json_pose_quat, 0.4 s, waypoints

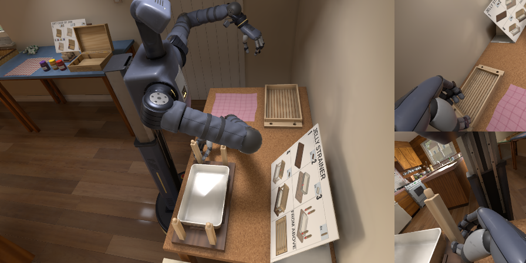R 157 -134 64, -26 -84 -48, -96 29 -1, 16, tips 17 32 124, 21 64 125, 4 63 126, -12 56 121, -27 59 110. L 440 350 310, 0 0 -100, -82 57 0, 34, tips 15 -22 124, 21 -71 125, 4 -71 125, -13 -72 122, -28 -74 109. Base. Camera 327 -847 917, -16 71 -68, 98 6 -16
{"right": {"position": [0.157, -0.134, 0.064], "rotation": [0.409, 0.509, -0.693, 0.305], "gripper": 0.016, "thumb": [0.017, 0.032, 0.124], "index": [0.021, 0.064, 0.125], "middle": [0.004, 0.063, 0.126], "ring": [-0.012, 0.056, 0.121], "little": [-0.027, 0.059, 0.110]}, "left": {"position": [0.440, 0.350, 0.310], "rotation": [0.000, -0.466, 0.885, 0.000], "gripper": 0.034, "thumb": [0.015, -0.022, 0.124], "index": [0.021, -0.071, 0.125], "middle": [0.004, -0.071, 0.125], "ring": [-0.013, -0.072, 0.122], "little": [-0.028, -0.074, 0.109]}, "base": [0.000, 0.000, 0.000]}

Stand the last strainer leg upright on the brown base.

{"right": {"position": [0.158, -0.134, 0.067], "rotation": [0.416, 0.516, -0.689, 0.294], "gripper": 0.002, "thumb": [0.014, 0.045, 0.121], "index": [0.020, 0.055, 0.123], "middle": [0.004, 0.056, 0.123]}, "left": {"little": [-0.027, -0.074, 0.109]}}
